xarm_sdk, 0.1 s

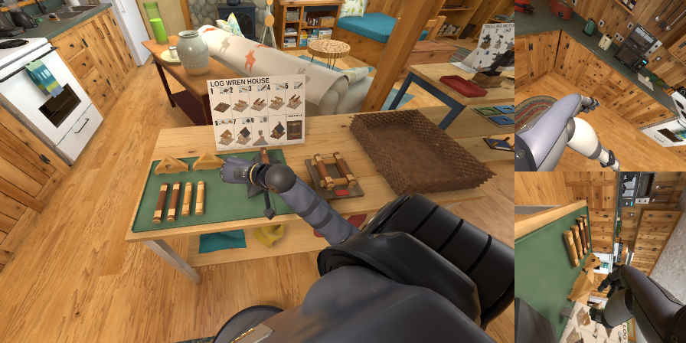R 522 -253 140, 73 -33 -60, 47 87 10, 19, tips 15 23 124, 15 71 126, 6 44 74, -10 40 66, -21 39 60. L 485 384 507, 89 -7 -45, 7 -96 28, 96, tips 15 12 123, 21 -106 124, 4 -106 125, -13 -107 122, -28 -104 102. Base. Head -36 48. Camera 134 -76 622, 53 -37 -76, -58 -81 -1
right.set_servo_cartesian([521.7, -253.4, 139.7, 170.5, 52.7, 143.9])
right.set_gripper_position(167)
right.move_thumb(14.8, 23.3, 124.3)
right.move_index(15.1, 70.7, 125.7)
right.move_middle(6.1, 43.6, 73.9)
right.move_ring(-9.7, 40.0, 65.7)
right.move_little(-21.3, 39.0, 59.5)
left.set_servo_cartesian([484.9, 384.0, 506.8, 148.3, -58.2, 31.6])
left.set_gripper_position(850)
left.move_thumb(15.0, 12.0, 123.1)
left.move_index(21.1, -105.7, 124.2)
left.move_middle(4.0, -106.2, 125.3)
left.move_ring(-12.5, -106.9, 121.5)
left.move_little(-28.1, -104.4, 102.2)
base.move(0.0, 0.0, 0.0)
head.move(-35.7, 48.1)

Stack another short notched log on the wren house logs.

right.set_servo_cartesian([542.4, -203.6, 127.3, 170.4, 52.6, 144.1])
right.set_gripper_position(163)
right.move_thumb(14.7, 22.6, 124.3)
right.move_index(15.0, 70.3, 125.7)
right.move_middle(6.1, 43.7, 74.2)
right.move_little(-20.7, 39.1, 59.0)
left.set_servo_cartesian([484.8, 384.4, 506.6, 148.4, -58.2, 31.4])
base.move(0.2, -0.1, 0.0)
